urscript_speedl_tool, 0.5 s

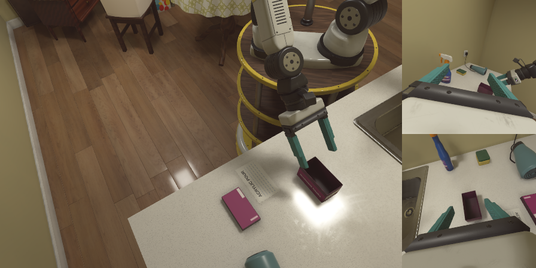R 240 670 372, 34 72 -61, -87 0 -49, 86. L 534 517 453, -55 7 -83, -83 4 56, 110. Camera 785, -9 82 57, 99 11 0

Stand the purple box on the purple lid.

speedl(in_tool([-0.012, -0.001, 0.044, 0.00, 0.00, 0.00]), a=5) # right
rq_move(56) # right
speedl(in_tool([0.000, 0.000, 0.000, 0.00, 0.00, 0.00]), a=5) # left
rq_move(0) # left
